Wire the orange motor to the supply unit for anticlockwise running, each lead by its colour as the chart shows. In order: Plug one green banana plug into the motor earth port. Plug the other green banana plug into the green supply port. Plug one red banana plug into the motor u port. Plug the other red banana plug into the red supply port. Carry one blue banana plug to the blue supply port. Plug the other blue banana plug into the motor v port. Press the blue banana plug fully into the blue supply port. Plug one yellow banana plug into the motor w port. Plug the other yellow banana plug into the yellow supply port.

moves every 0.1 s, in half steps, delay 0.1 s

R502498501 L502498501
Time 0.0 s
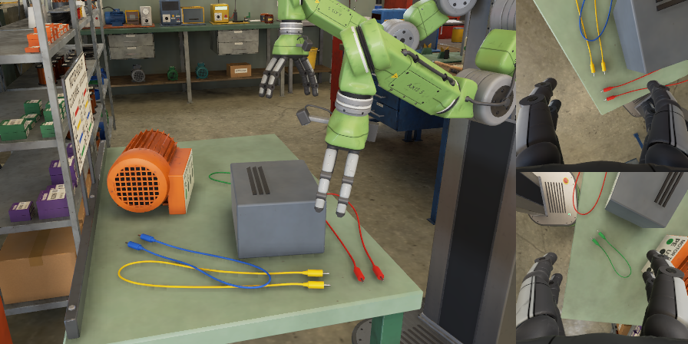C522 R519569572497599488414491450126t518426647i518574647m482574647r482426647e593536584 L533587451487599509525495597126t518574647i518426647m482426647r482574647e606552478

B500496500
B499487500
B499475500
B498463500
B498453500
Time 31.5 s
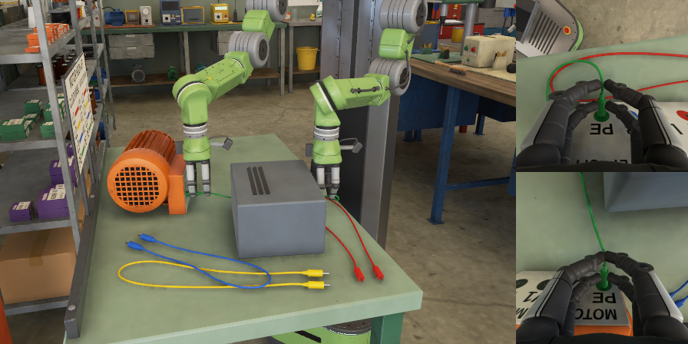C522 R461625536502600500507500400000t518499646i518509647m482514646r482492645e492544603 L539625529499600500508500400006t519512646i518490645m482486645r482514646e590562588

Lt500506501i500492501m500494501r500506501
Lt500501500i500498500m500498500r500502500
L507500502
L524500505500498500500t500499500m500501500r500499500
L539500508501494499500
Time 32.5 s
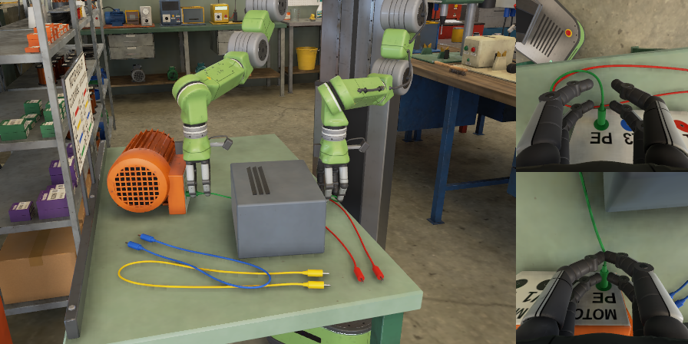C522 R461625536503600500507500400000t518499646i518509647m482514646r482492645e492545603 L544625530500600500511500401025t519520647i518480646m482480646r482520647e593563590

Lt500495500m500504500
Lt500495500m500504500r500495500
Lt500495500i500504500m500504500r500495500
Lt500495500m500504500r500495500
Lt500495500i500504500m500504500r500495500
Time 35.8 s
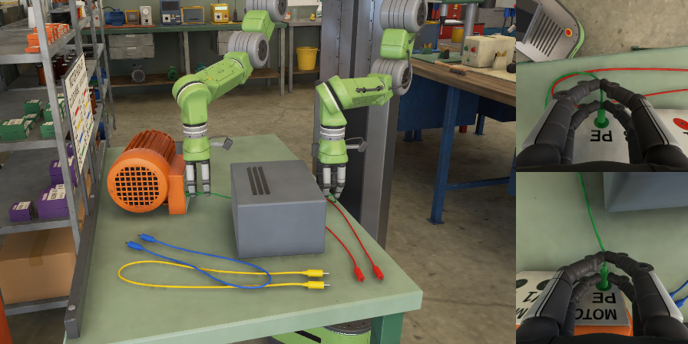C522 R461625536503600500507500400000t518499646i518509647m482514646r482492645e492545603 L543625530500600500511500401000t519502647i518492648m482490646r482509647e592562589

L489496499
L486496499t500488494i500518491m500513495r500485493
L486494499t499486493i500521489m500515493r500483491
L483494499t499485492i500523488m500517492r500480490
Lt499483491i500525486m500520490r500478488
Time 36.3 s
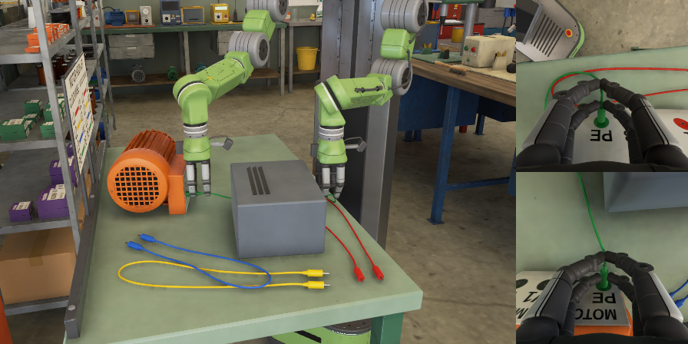C522 R461625536502600500507500400000t518499646i518509647m482514646r482492645e492544603 L543625530501600501511501401000t519502647i518492648m482490646r482509647e592562589

L486492499t499482489i500528484m500522488r500476487
Lt500481489i500529483m500523488r500475486
L489492499
L490492501
L496494501
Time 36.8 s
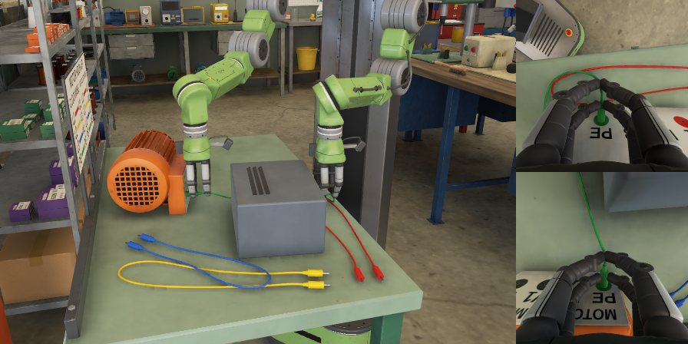C522 R461625536502600500506500400000t518499646i518509647m482514646r482492645e492544603 L542625529501600501511501401000t519502647i518492648m482491646r482509647e591562588

L501498501
L507500502
L510500502
L510500502t499486493i500522489m500515493r500482491
L508500503t499485492i500524487m500518492r500480490
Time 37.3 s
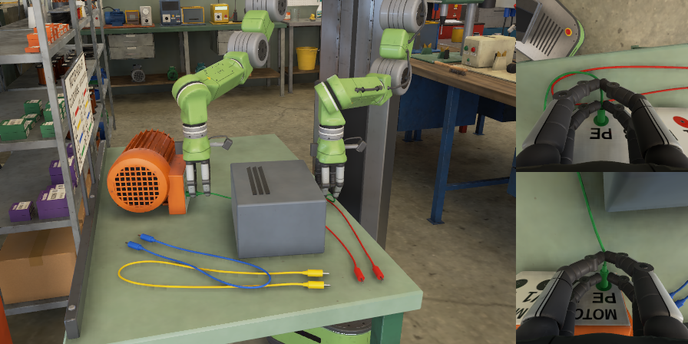C522 R461625536503600500507500400000t518499646i518509647m482514646r482492645e492545604 L542625529500600500511500401000t519502647i518492648m482491646r482508646e592562589

Lt499483490i500527485m500520490r500478488
Lt500481489i500529483m500522488r500476486
Rt500528480i500459470m500461475r500536474 Li500528484r500476487
Rt500518487i500469480m500470483r500527483 Lt500490493i500519489m500513493r500485492
Rt500498496i500491494m500489495r500506496 Lt500506498i500502496m500498499r500502499
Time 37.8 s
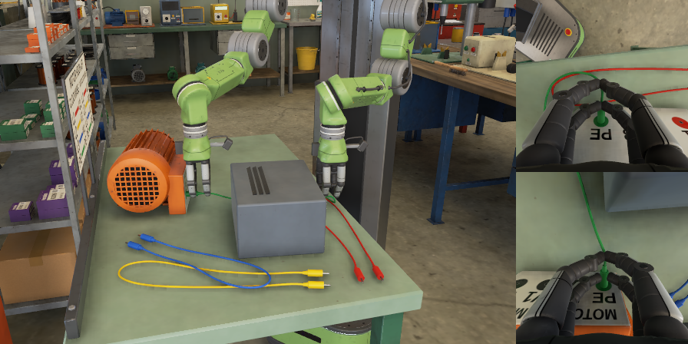C522 R461625536503600500507500400000t518499646i518509647m482514646r482492645e492545603 L543625529500600500511500401000t519501647i518492648m482494645r482505645e592562589

Rt500483500i500509499m500504500r500490501 Lt499517500i500490499m500488502r500514502
Rt500481501i500513501m500506501r500488502 Lt500517500i500488500m500486502r500516502
Rt501482502i500516503m500507502r500488502 Lm500485503r500517502
Rt500493501i500514502m500506501r500493501 Lt500505500i500494500m500493501r500507501
Rt501500500i500504500m500502500r500498500 Lm500498500r500501500
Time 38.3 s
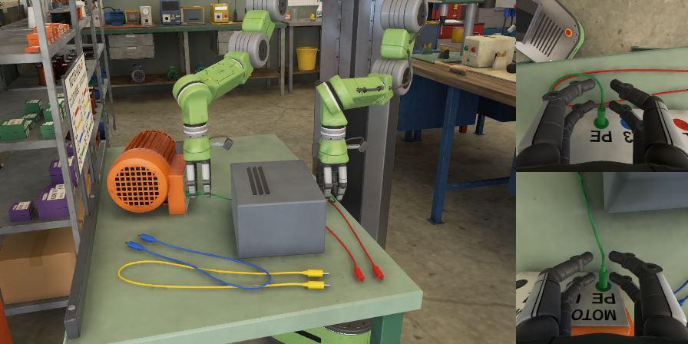C522 R461625536503600500507500400028t518477647i518521647m482520647r482479647e492545603 L544625530500600500511500401023t519520646i518481647m482479647r482522647e592563589

Rt500503500i500499500r500501500 L501498501m500501500
R504490502t500502500m500499500 L504490502
R508476503m500499500 L508476503499500501500
R514454504499498501500 L514454504497496503500
R517434504496496501500 L517434504494492503500
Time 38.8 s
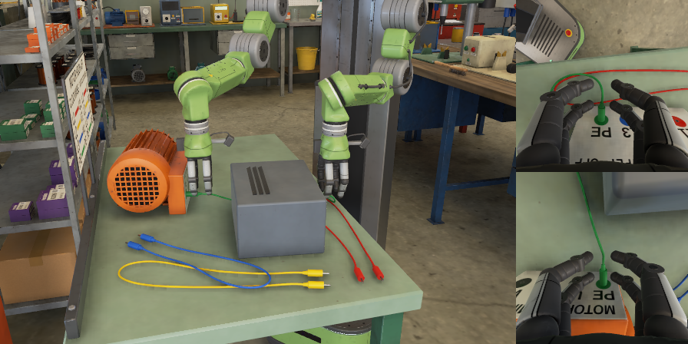C522 R462620536502600500507499400025t518480647i518521647m482520647r482480647e494546605 L545620530499600499512499401024t518520646i518480646m482480647r482520647e594562591

R517416504493490501500 L514416501491482505500
R520408504490480501500 L507406493490468509500
R540416502483468505500 L507416478487450512500
R565432500474456510500 L510432461485436516500
R582444498472448514500 L515444454488430519500
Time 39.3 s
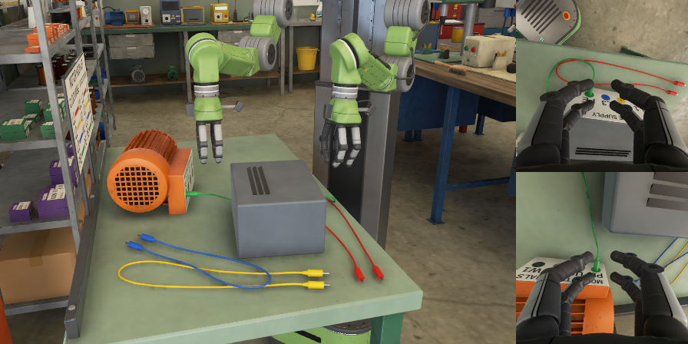C522 R472598536500599485530486406024t518480647i518520647m482520647r482480647e501551615 L548598525492599486547492412024t518520646i518480646m482480647r482520647e595561593

R589448497472448517500 L515448451489428521500
R592450498469448520500 L515452451490428522500
R588452499469448523500 L515454451495430524500
R579458501473454521500 L511456455496438522500
R567464499478464520500 L509462462496448520500
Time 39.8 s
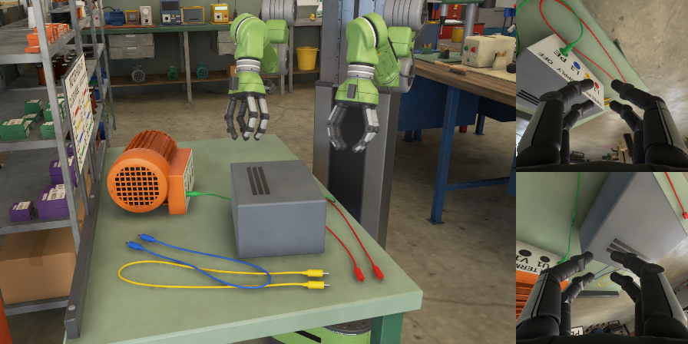C522 R495585535495591458573474436024t518480647i518520647m482520647r482480647e512556631 L552585511485595472591502460024t518520646i518480646m482480647r482520647e594561589

R545476499485474513500 L507474475498462515500
R528484501491484508500 L504484486500478508500
R514492501496494504500 L502490493500490503500
R504498502499498501500
hold
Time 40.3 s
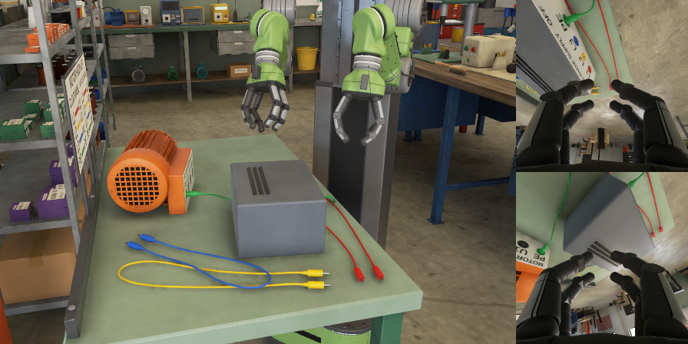C522 R502581534494586450582476449024t518480647i518520647m482520647r482480647e514557636 L553581506484593468597509478024t518520646i518480646m482480647r482520647e593561586

hold
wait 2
L501500504
hold
L500498503
hold
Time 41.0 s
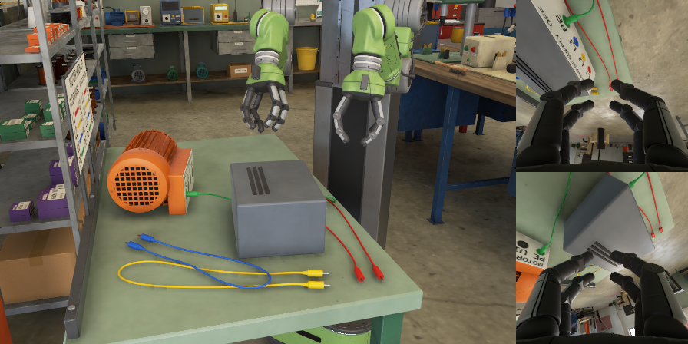C522 R502581534494586450582476449024t518480647i518520647m482520647r482480647e514557636 L553581507484593468597509478024t518520646i518480646m482480647r482520647e593561587

hold
L500498503
B502502500
B507508500
B515517500
B523526500
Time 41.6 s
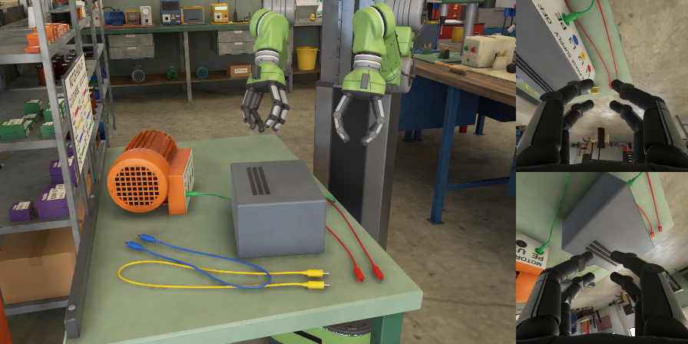C522 R502580532494586450582475449024t518480647i518520647m482520647r482480647e514557634 L553580505484593467597509478024t518520646i518480646m482480647r482520647e593561585

L505506490501500501500 B530533500
L505506487 B536540500
B540545500
B542547501
B543548501
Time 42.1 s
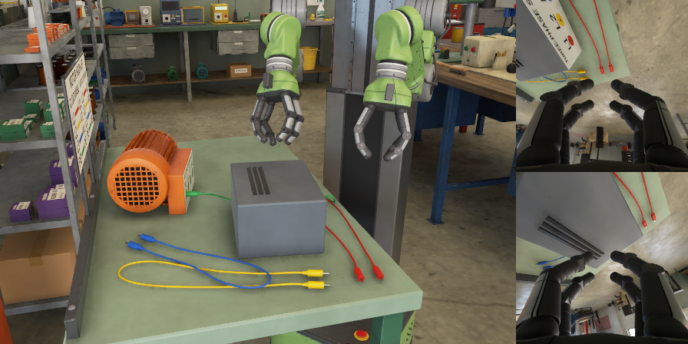C522 R510581501494587450582476449024t518480647i518520647m482520647r482480647e522557602 L561581473484593468597509478024t518520646i518480646m482480647r482520647e601561554

B542547500
B540545500
B536541500
B532536500
B526529500
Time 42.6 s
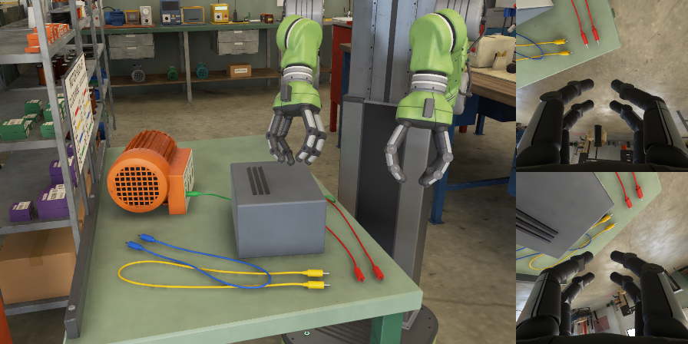C522 R518581471494587450582476449024t518480647i518520647m482520647r482480647e530557572 L569581443484593468597509478024t518520646i518480646m482480647r482520647e609561523

B519521500
B510512500
hold
hold
hold
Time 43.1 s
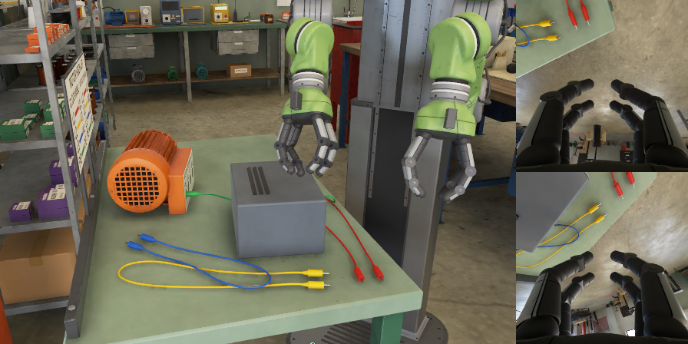C522 R520581463494586450582476449024t518480647i518520647m482520647r482480647e532558565 L571581436484593468597509478024t518520646i518480646m482480647r482520647e612561516

hold
hold
hold
hold
hold
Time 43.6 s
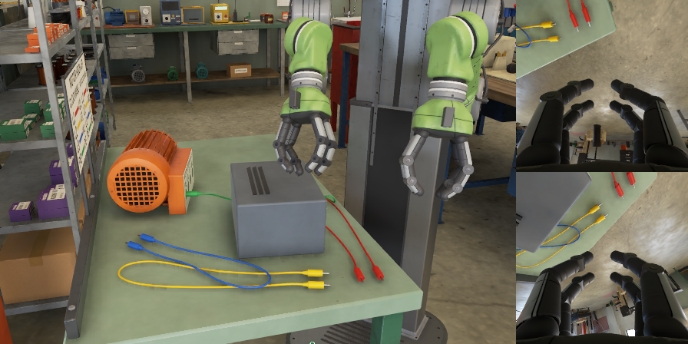C522 R520581462494587450582476449024t518480647i518520647m482520647r482480647e532557564 L571581435484593468597509478024t518520646i518480646m482480647r482520647e611561516

hold
hold
R503504503501498501500 L500498503500496500500
R509512498506494503500 L499500499503492503500
R519520497511488503500 L499500499503486506500
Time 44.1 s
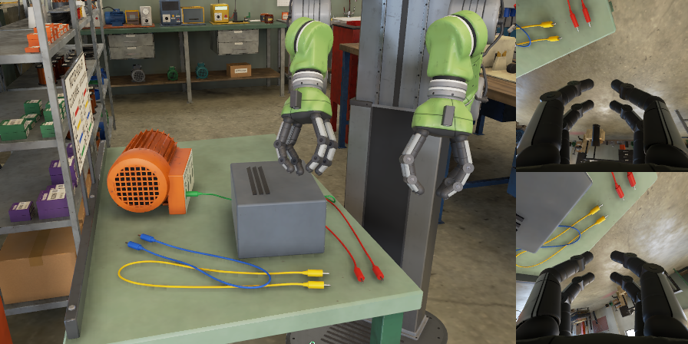C522 R521582463494587451584478450024t518480647i518520647m482520647r482480647e532557564 L571581436484593468598510481024t518520646i518480646m482480647r482520647e611561515

R527530497517482507500 L500498500502478509500
R534538499518478508500 L501496501502474509500
R537542502521476508500 L501496501504476507500
R538544501522474507500 L500498503504482507500
R538544498522472507500 L500498503501490504500
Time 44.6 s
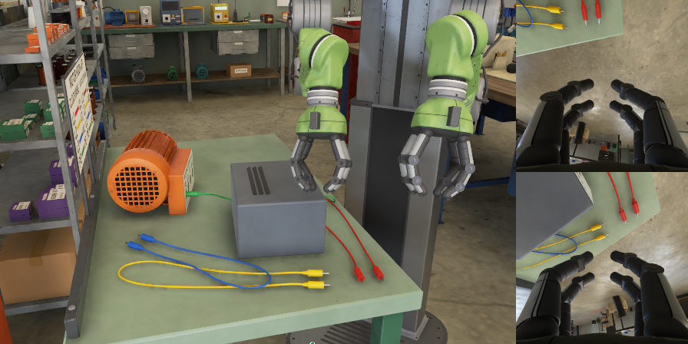C522 R530593463496594467594492466024t518480647i518520647m482520647r482480647e534556557 L571581436484593468598518502024t518520646i518480646m482480647r482520647e611561515

R538544498521472505500 L501498501501496501500
R538544498521472505500
R538546498521472502500
R540544499520472501500
R538544501521472500500
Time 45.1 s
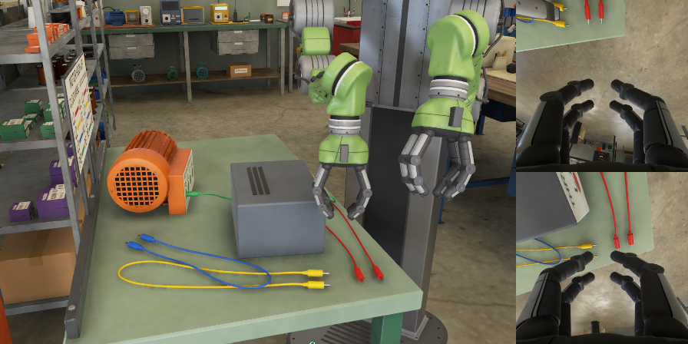C522 R541606462498599486600500491024t518480647i518520647m482520647r482480647e536553547 L571581435484593468598518504024t518520646i518480646m482480647r482520647e611561515

R537546499521472500500
R528552499516478499500
R521556500510484499500
R510546502504492499500
R503530503
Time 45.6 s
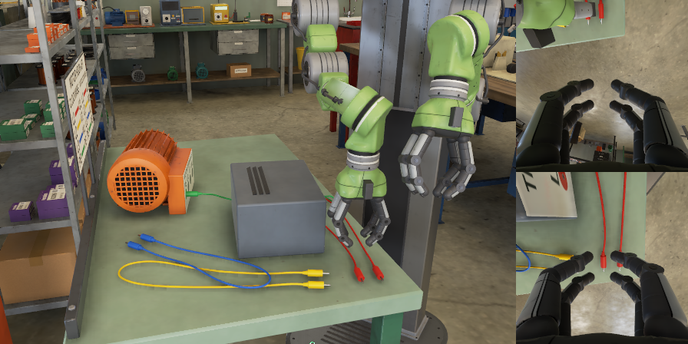C522 R548619462500600500600500509024t518480647i518520647m482520647r482480647e539550539 L571581435484593468598518504024t518520646i518480646m482480647r482520647e611561515

R500514503499500499500 L498498504
hold
hold
hold
R499506501
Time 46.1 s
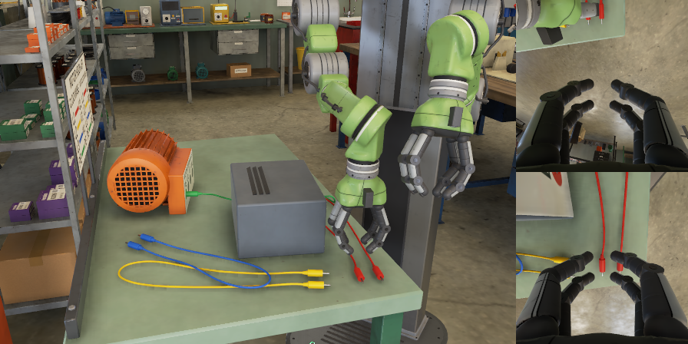C522 R548622462500600500600500509024t518480647i518520647m482520647r482480647e539551539 L571581435484593468598518504024t518520646i518480646m482480647r482520647e611561515

R499516501
R499530499
R500542497
R500544500
R499538501
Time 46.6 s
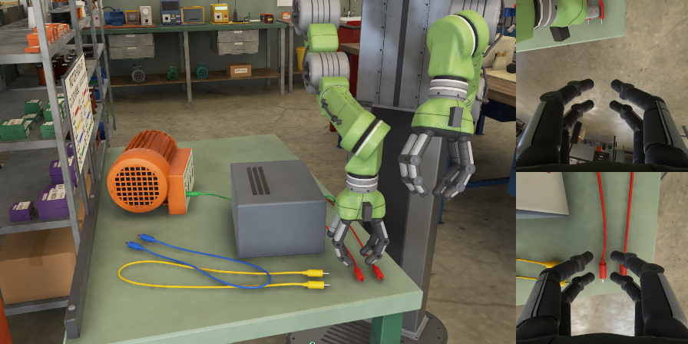C522 R548630461500600500600500509024t518480647i518520647m482520647r482480647e539550537 L571581435484593468598518504024t518520646i518480646m482480647r482520647e611561515

R499528501
R500520503
R500508503
Rt500503500i500498500m500497500r500503500
Rt500505500i500496500m500495500r500505500
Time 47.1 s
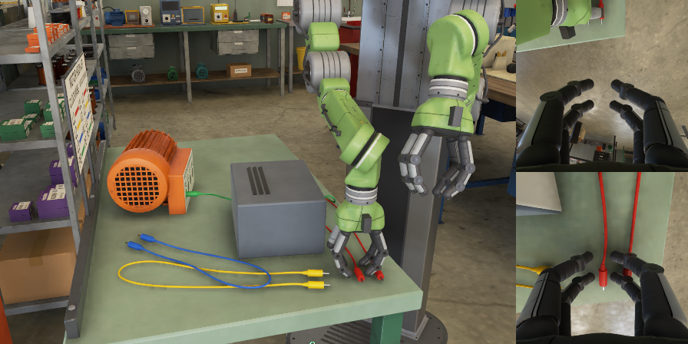C522 R548635461500600499600500509024t518480647i518520646m482520646r482480647e539549534 L571580436484593468598518504024t518520646i518480646m482480647r482520647e611561515

hold
Rt500505500i500496500m500495500r500505500
Rt500505500i500496500m500495500r500505500
Rt500505500i500496500m500495500r500505500
Rt500505500i500496500m500498500r500505500
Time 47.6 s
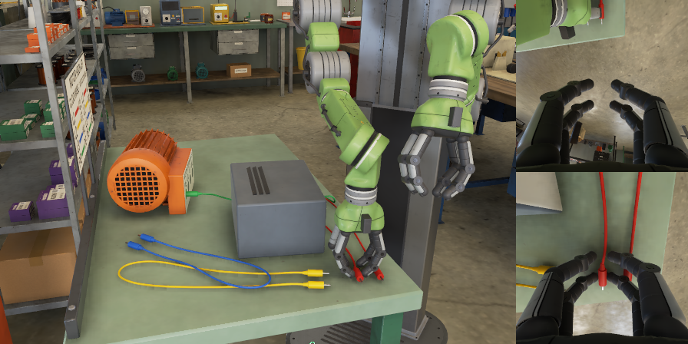C522 R547635461500600499600500509011t519487646i518514646m482514647r482487647e539549534 L571581435484593468598518504024t518520646i518480646m482480647r482520647e611561515

Rt500505500i500496500m500501500r500500499
Rt500505500i500496500
Rt500505500i500496500
Rt500504500i500496500
Rt500504500i500496500r500499500
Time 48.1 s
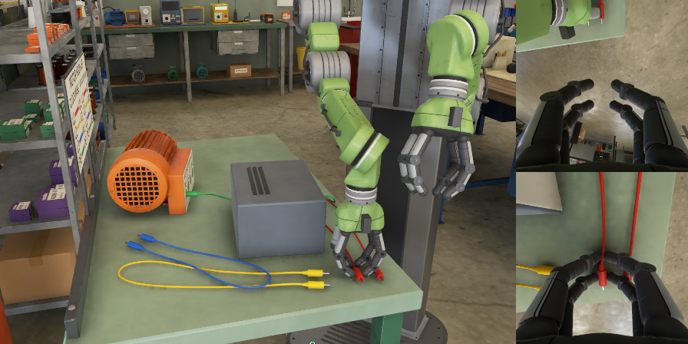C522 R547635461500600499600500509001t519493647i518510647m482515647r482486646e539549534 L571581435484593468598518504024t518520646i518480646m482480647r482520647e611561515

Rt500505500i500495500
hold
Rt500506499i500494499
Rt500505497i500494497m500495498r500504499
Rt500509496i500488495m500490497r500509497
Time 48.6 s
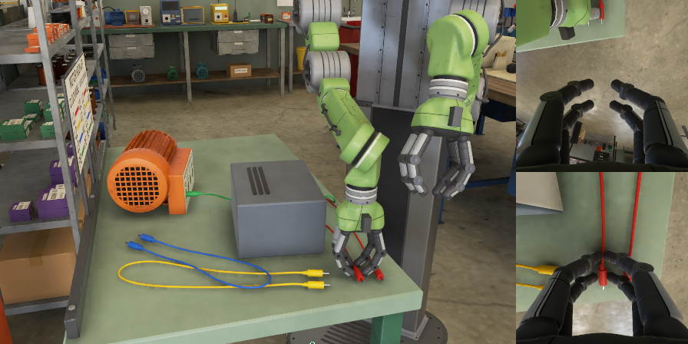C522 R547634461500600500600500509000t518494648i518510648m482514646r482486646e539549534 L571581436484593468598518504024t518520646i518480646m482480647r482520647e611561515

R501510507500500500500t500511495i500484493m500486495r500513496
R501508507t500511495
R501496507r500511496
R501480507
R498456504
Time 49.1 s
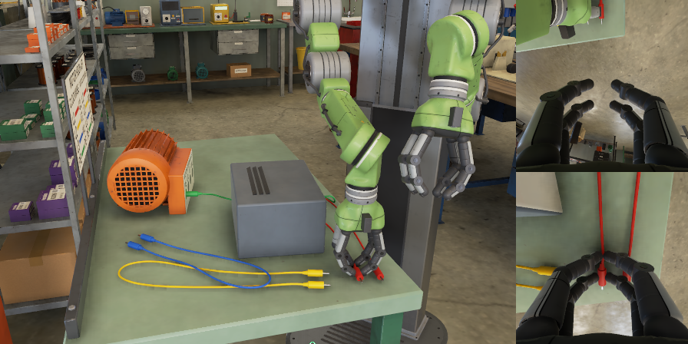C522 R548634461500600500600500509000t518494647i518510647m482512646r482488646e539550535 L571581435484593468598518504024t518520646i518480646m482480647r482520647e611561515

R498438504497502500500
R494422511492508500500 L497504511501500499500
R488410514486512499500 L492514518503498497500
R481416520480514499500 L487530528507498496500
R475430526475518499500 L481546539513498494500
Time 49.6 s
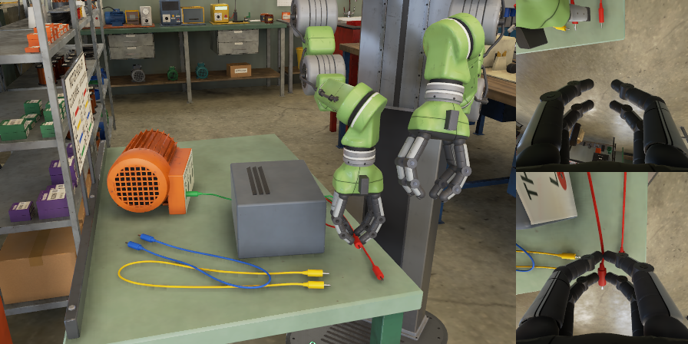C522 R546614463500600491600500503000t518494647i518510647m482512646r482488646e538552543 L570583437485594470598517505024t518520646i518480646m482480647r482520647e611561516

R469436531473520497500 L475560550517498492500
R466436531475522496500 L472568558519498491500
R462434532476524495500 L470570559520498490500
R459432535479526495500 L470572559522496491500
R454434539485530492500 L472572558522496491500
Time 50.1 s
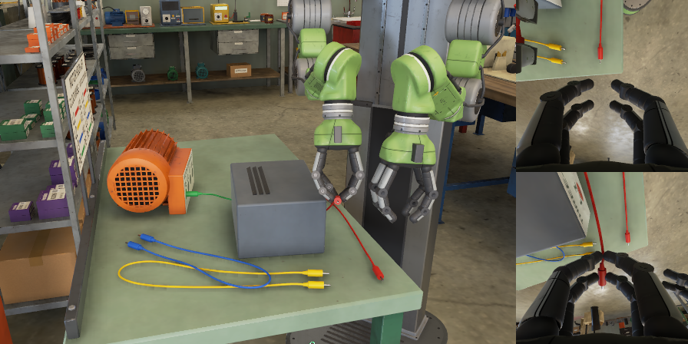C522 R535594471500594466598494481000t518494647i518510647m482512646r482488646e534558566 L562603453494599488599507510024t518520646i518480646m482480647r482520647e611562519

R453438540490532492500 L473572554519498491500
R457446536496528493500 L481568541513498494500
R463458531500524494500 L487562528509498498500
R475472520503518497500 L495546512
R485484513504512499500 L500528503501500501500
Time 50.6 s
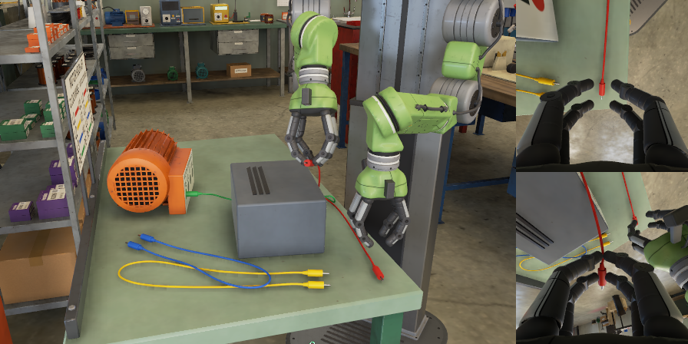C522 R525581479497593463590487459000t518494647i518510647m482512646r482488646e533557571 L557620463500600499599500512024t518520646i518480646m482480647r482520647e610563519

L501512501
R500498503500502500500 L501502501500500500500
hold
hold
hold
hold
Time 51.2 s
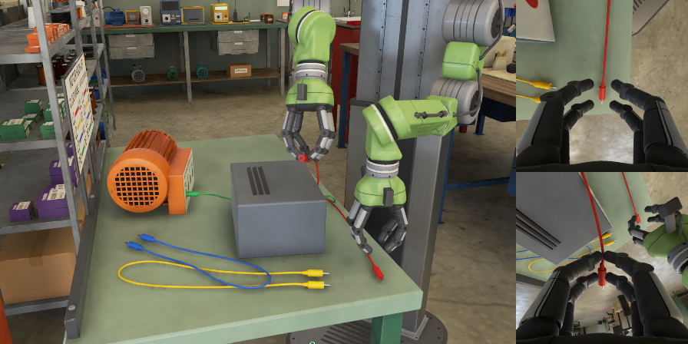C522 R524581480496593464589487456000t518494647i518510647m482512646r482488646e533556571 L557622463500600500599500512024t518520646i518480646m482480647r482520647e610563519

hold
L503498500
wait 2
L500500500
hold
L501504501
L501510501
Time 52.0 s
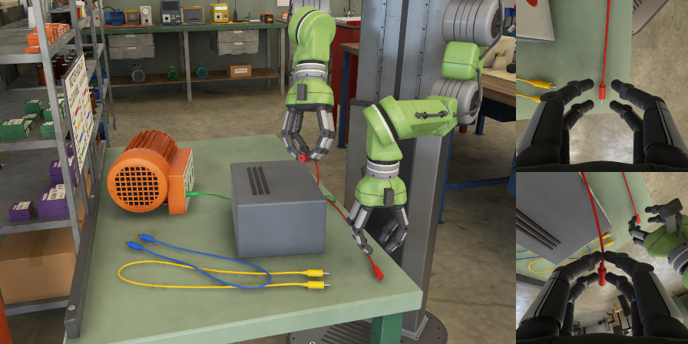C522 R524581480496593464589487456000t518494647i518510647m482512646r482488646e533556571 L557622463500600500599500512024t518520646i518480646m482480647r482520647e610563519

L501524501
L501538501
L503544500
L501540499
L501534501
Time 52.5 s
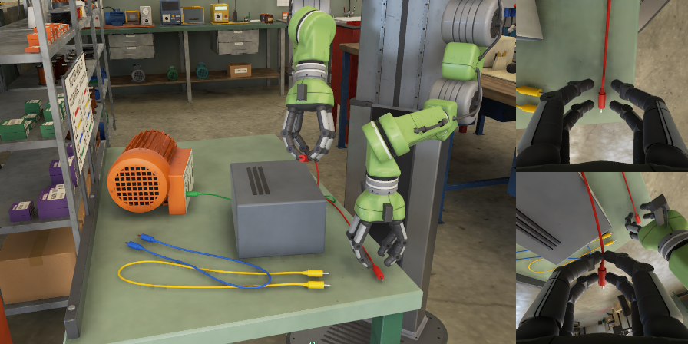C522 R524581480496593464589487456000t518494647i518510647m482512646r482488646e533556571 L558632462500600500599500512024t518520646i518480646m482480647r482520647e610563519

L500524503
L501512501
L503510503
Lt500496500i500504500m500504500r500496500
hold
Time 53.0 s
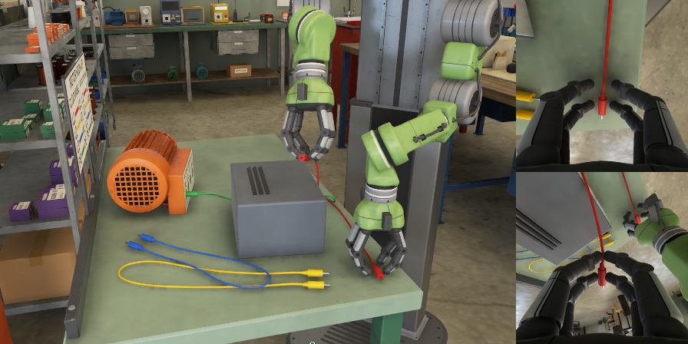C522 R524581480496593464589487456000t518494647i518510647m482512646r482488646e533556571 L557635462500600499599500512023t518520646i518481646m482481646r482520646e610563518

hold
Lt500496500i500504500m500504500r500496500
Li500504501m500504501r500496501
Lt500496501
Lt500496500i500504500m500504500r500496500
